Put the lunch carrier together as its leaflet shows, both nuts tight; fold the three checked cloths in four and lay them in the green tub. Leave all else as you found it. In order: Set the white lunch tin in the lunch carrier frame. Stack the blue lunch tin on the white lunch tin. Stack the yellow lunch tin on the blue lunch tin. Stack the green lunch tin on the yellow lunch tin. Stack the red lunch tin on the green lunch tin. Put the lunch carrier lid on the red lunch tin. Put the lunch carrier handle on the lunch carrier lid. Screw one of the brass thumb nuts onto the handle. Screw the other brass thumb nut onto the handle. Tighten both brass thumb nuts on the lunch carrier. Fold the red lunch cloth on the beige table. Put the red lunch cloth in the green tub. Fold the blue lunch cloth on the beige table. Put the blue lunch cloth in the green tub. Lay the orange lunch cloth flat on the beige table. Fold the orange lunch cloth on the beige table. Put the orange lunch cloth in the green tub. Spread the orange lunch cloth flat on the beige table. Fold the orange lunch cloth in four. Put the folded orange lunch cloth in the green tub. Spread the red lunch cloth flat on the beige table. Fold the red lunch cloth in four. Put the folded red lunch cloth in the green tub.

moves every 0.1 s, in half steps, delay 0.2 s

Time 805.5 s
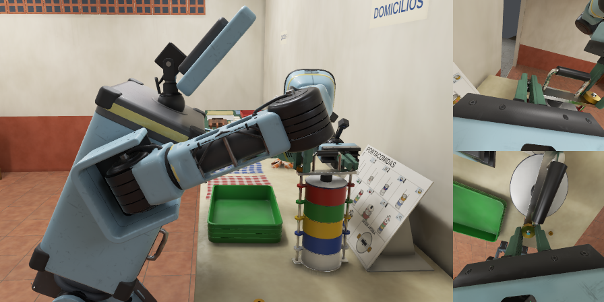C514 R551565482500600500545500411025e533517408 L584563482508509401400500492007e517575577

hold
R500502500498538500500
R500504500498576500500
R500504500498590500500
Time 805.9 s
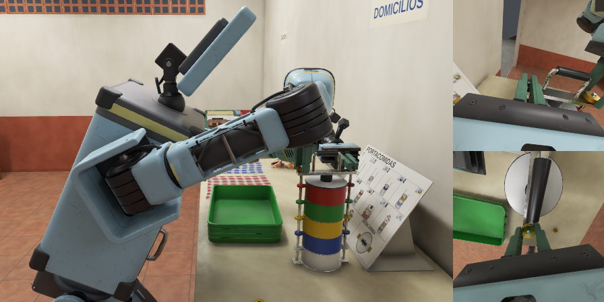C514 R551565482500600500531500405025e532516408 L584563482508509401400500492007e517575577

R500504500498586500500e490478503
R500504500498554500500
hold
hold
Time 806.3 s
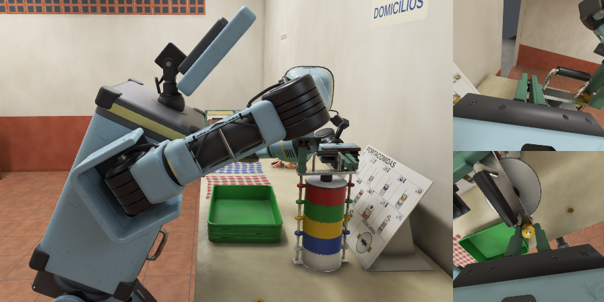C514 R551565482500600500477500403025e531513408 L584563482508509401400500492007e517575577

hold
R500504500498538500500
R500504500498576500500
R500504500498590500500e487476507
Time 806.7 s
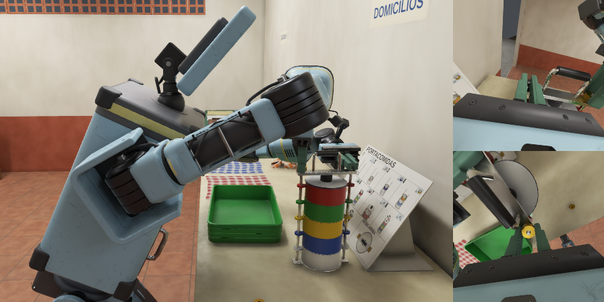C514 R551565482500600500463501407025e530511408 L584563482508509401400500492007e517575577

R500504500498586500500
R500504500498554500500
hold
R500504500498502502500
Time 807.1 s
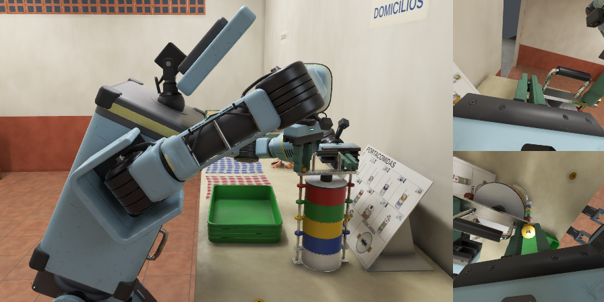C514 R551565482501600500418501442025e528507409 L584563482508509401400500492007e517575577

hold
hold
R500502500498498500511
hold
hold
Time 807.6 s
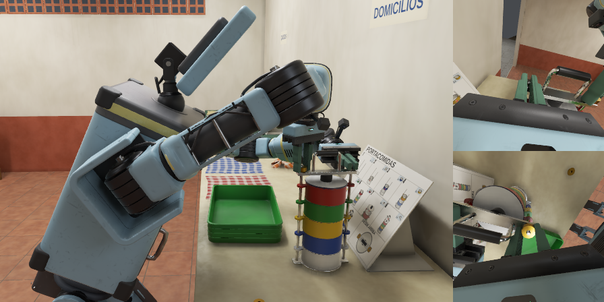C514 R551565482501600500418501443026e528507409 L584563482508509401400500492007e517575577

hold
R502498500
hold
hold
R500496500
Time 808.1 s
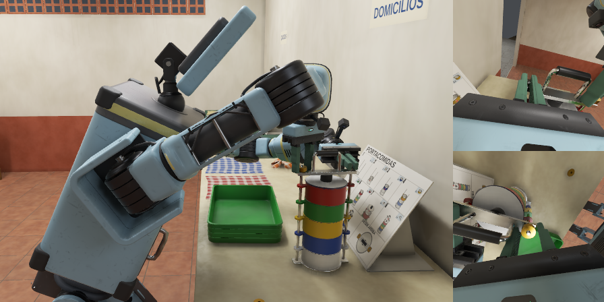C514 R551565482501600499418500443036e528507409 L584563482508509401400500492007e517575577

R498490500 L502500500500500500515
R498482500
R498474498500500500510
R494470494500496500500
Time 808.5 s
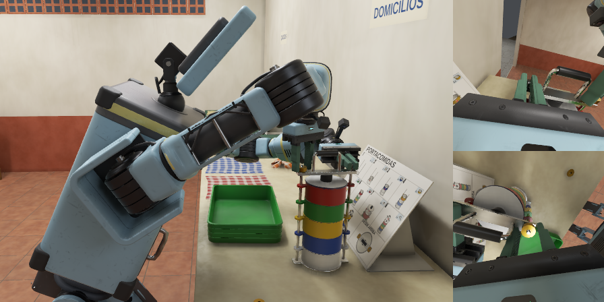C514 R551564482501600499418500443036e528507409 L585563482508509401400500492015e517575577

R491472487500492500500
R493484491e491490489
Re494492498
R500500500
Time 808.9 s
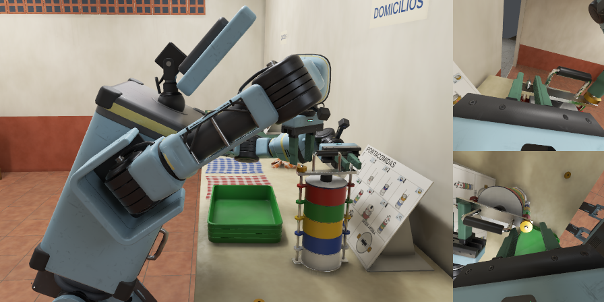C514 R549558480501600500420500440046e526504407 L585563482508509401400500492022e517575577

hold
hold
hold
R491496485500488502500 L498500504
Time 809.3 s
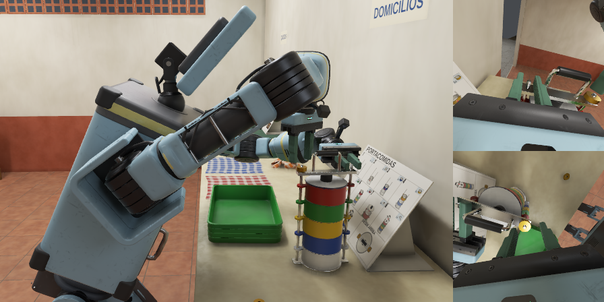C514 R549558480501600500420500440046e526504408 L585563482508509401400500492022e517575577

R480490468500476502500 L499500510
R475492458502470500500 L498500520
R476494454502466500500 L496500528
R476498454500466500500 L491500533
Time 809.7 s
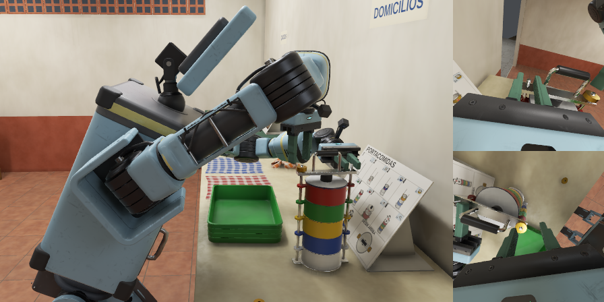C514 R546556476500600500428500431046e525504401 L584563484508509401400500492022e516575579

R475502456498466500500 L487500533500500500512
R475510458498466500500e490508455 L476500526
R475518458500466500500e490512455 L465500517
R477530460500466502500e496522456 L455500508
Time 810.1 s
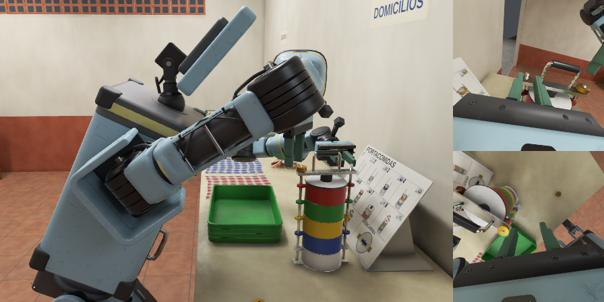C514 R541557466501600500448500414046e523506390 L582563491508509401400500492034e512576584

R477538462500464502500e499528460 L448500502
R477544464500464500500e497528460 L446500500
R477548464500464500500 L446500502
R477548464500464500500 L444500502e471498534
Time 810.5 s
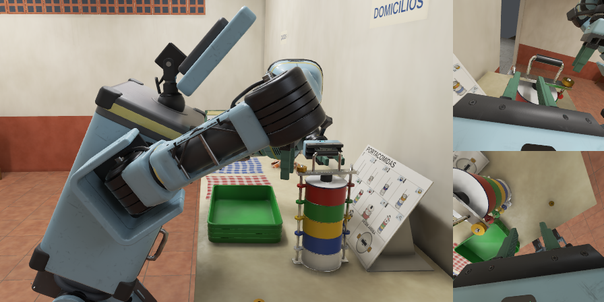C514 R536564457500600500473500404046e522512381 L572563492508509401400500492034e506577592

R477546464500466500500 L444500500e471494534
R477544464500466502500 L446500500e472496530
R477546464500466502500 L448500500e472498526
R479546464500466500500 L454500496
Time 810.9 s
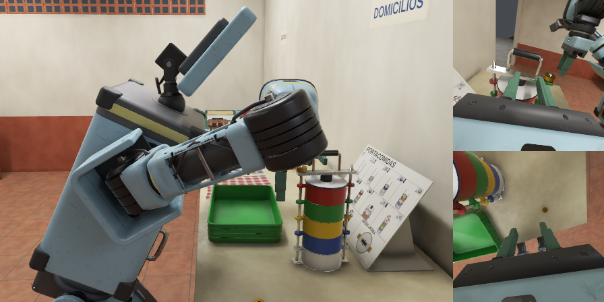C514 R532573450501600500496500400046e521517374 L561563492508509401400500491034e501577597

R477546466500466500500 L463502491
R478550468500466500500 L475502488
R482554471500466500500 L485500485
R484560475500466500500 L495498488
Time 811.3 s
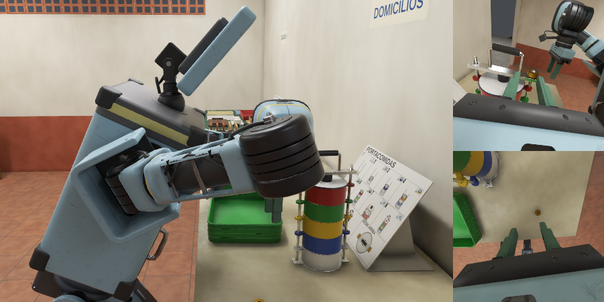C514 R526584442500600500525500403046e519526365 L550563491508509401400500492034e496577602

R488566479500464500500 L499500490
R489572485500464500500e501534492
R491576487500466500500
R491576487500466500500
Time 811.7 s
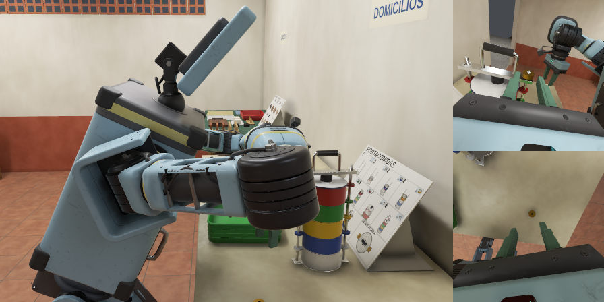C514 R523598437500600500550500414046e518535360 L549563488508509401400500492034e497577601

R493574487500466500500
R493566489500470500500
R495556492500476500500
R496538494500482500500
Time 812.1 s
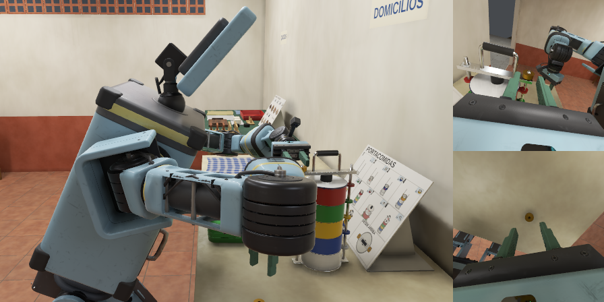C514 R521613434500600500569500427046e518542359 L549563488508509401400500492034e498577601

R498524496500490498500
R498512498500496498500
hold
hold
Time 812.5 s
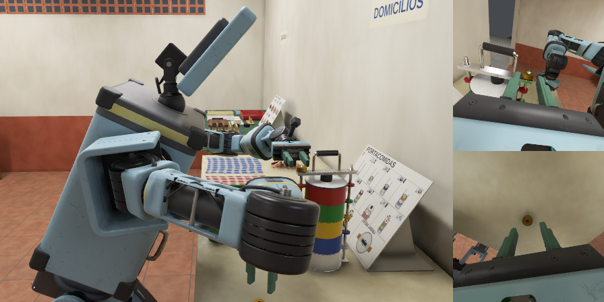C514 R520623433500600500578499438046e518548359 L549563488508509401400500492034e497577601

R500504502e502498500 L500500498
R500512502e504500502 L500500494
R498526502e506508502 L501500490
R496536502 L501500484
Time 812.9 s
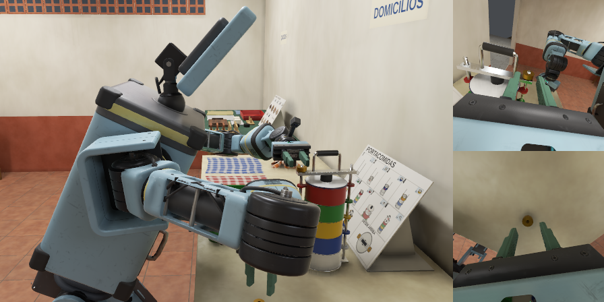C514 R520624433501600500579499438046e519548359 L549563488508509401400500492034e498576601

R498538502 L502500480
R498536500 L502500480
R500528500 L500500480
R500520500 L499498482
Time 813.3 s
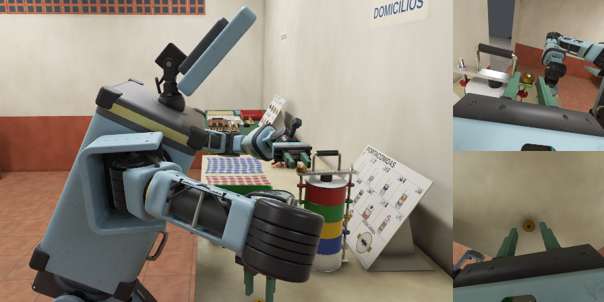C514 R520632433500600499579499438046e520552361 L550563484508509401400500492034e500576599

R500514500 L501498484
R500508500 L501500486
L501502490e506492496
hold
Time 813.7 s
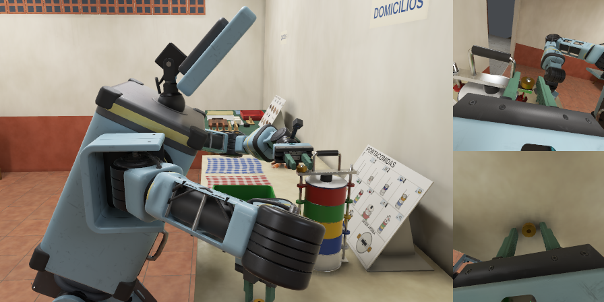C514 R520635433500600499579499438046e521554361 L550563480508509401400500492034e503576597

hold
L500500500
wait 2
R500502500500500500488
R502502502500500500482 L502500500500500500492
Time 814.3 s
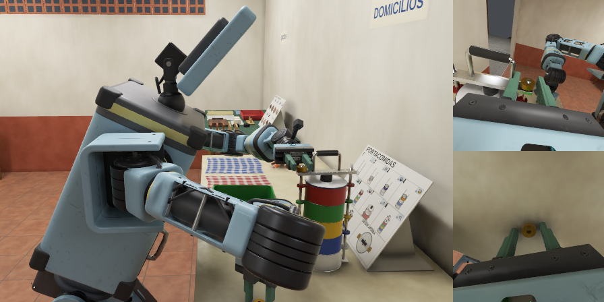C514 R520635433501600499579499438046e520554361 L550563480508509401400500492034e503575597

hold
R500500500 L500500500
hold
R500500500500500500488 L500500500500500500490
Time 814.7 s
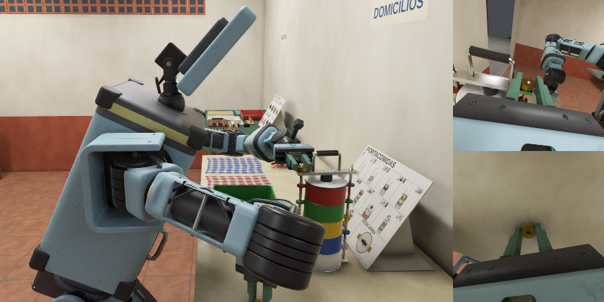C514 R520635433501600499579499438028e521554362 L550563480508509401400500492027e503575596

R500500500
hold
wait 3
R500494500
R502486500
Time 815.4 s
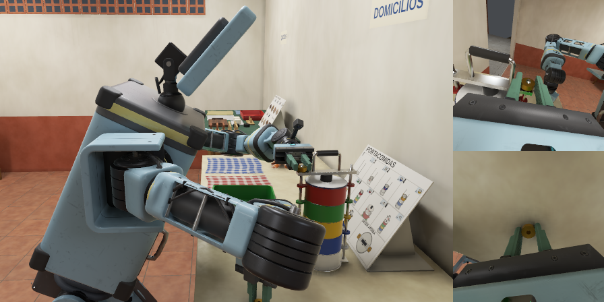C514 R520635433501600499579499438027e521554361 L550563480508509401400500492026e503575596

R504470500
R508456501
R516444503500498500500
R526434504e498454500
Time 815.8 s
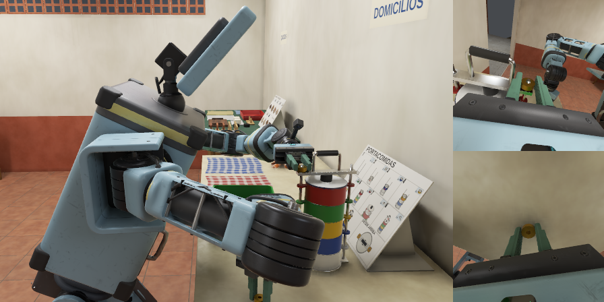C514 R521629433501600500578499438027e520551360 L550563480508509401400500492026e503575596

R538428507500496502500
R547426510
R555422512500496500500
R559420513500494500500
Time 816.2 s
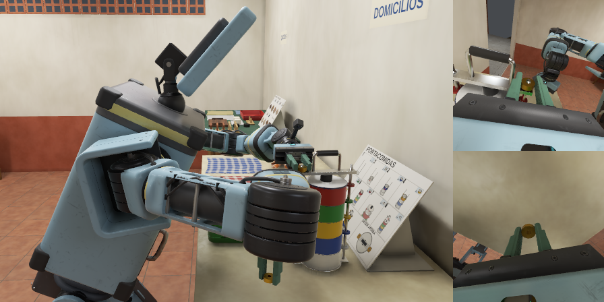C514 R528614435500600500580500440027e520542361 L550563480508509401400500492026e503575596

R559422511500494500500
R559424511500494500500e506460521
R559424513498494498500
R561420513498494498500
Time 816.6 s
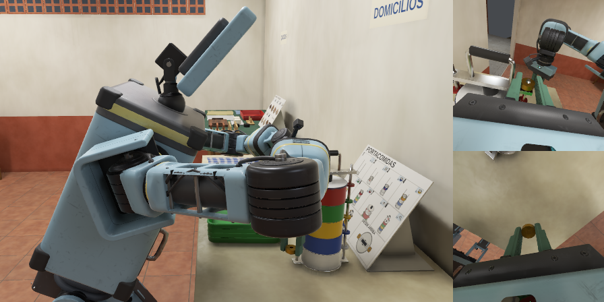C514 R540599437500600500582500443027e520536363 L550563480508509401400500492026e503575596

R559422513500494500500
R559426517500496500500
R556434523500496500500
R558442531500494498500e518470548
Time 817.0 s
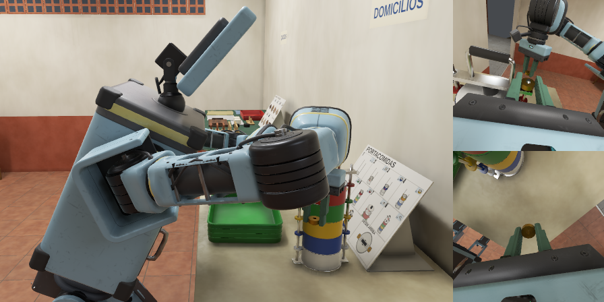C514 R554580440500600500585500447027e523527371 L550563480508509401400500492026e503575596

R559448541500494498500
R558454547500494500500
R558458551500494500500
R558462551500496498500
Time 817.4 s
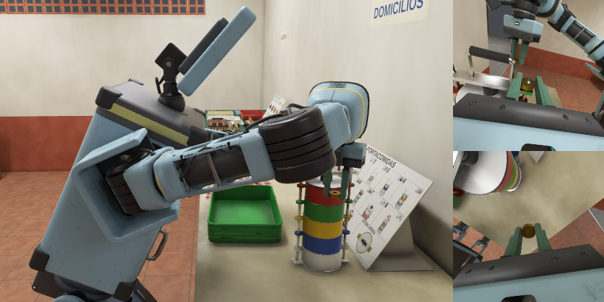C514 R567567449499600500587501451027e528522383 L550563480508509401400500492026e503575596

R558462553500496498500
R556462551500494498500e515480587
R556462553500494498500
R554462552500496498500
